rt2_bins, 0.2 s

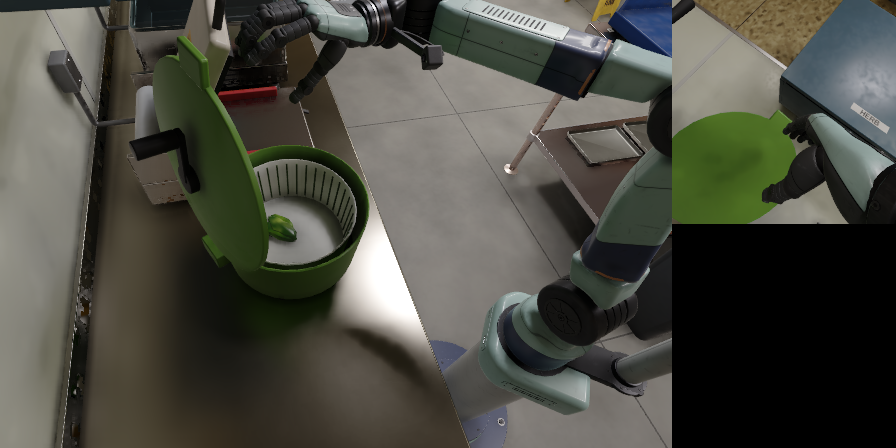R 599 58 452, 50 64 -59, 32 49 81, 88, tips 15 -5 124, 21 98 125, 4 99 125, -13 99 122, -27 97 106. Camera 371 454 776, 17 -54 -82, -92 -39 7

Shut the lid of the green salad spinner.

0 135 142 149 136 125 124 19 128 128 128 128 128 128 128 128 128 128 128 128 128 128 128
